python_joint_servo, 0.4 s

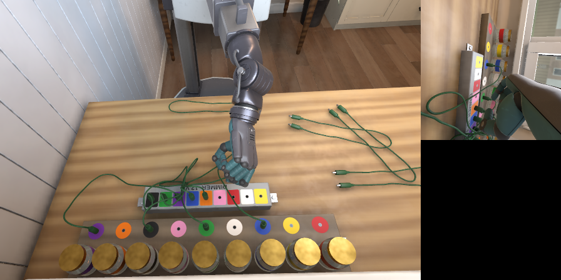R joints -18 80 69 -47 -34 -7, 734 115 87, 44 -63 -64, 81 58 -2, 7, tips 17 29 104, 18 66 105, 6 36 87, -9 31 79, -18 32 70. Torso joints 609. Base. Camera 964 145 582, -55 -11 -83, -13 99 -5
arm.servo_j([-0.316, 1.389, 0.069, -0.815, -0.592, -0.123])
arm.gripper.move(0.007)
arm.move_thumb(0.017, 0.029, 0.104)
arm.move_index(0.018, 0.066, 0.105)
arm.move_middle(0.006, 0.036, 0.087)
arm.move_ring(-0.009, 0.031, 0.079)
arm.move_little(-0.018, 0.032, 0.070)
torso.move(0.609)
base.move(0.000, 0.000, 0.000)

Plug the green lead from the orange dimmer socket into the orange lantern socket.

arm.servo_j([-0.243, 1.442, 0.052, -0.246, -0.668, -0.516])
arm.move_thumb(0.018, 0.028, 0.104)
arm.move_middle(0.006, 0.036, 0.086)
arm.move_ring(-0.009, 0.031, 0.078)
arm.move_little(-0.018, 0.032, 0.071)
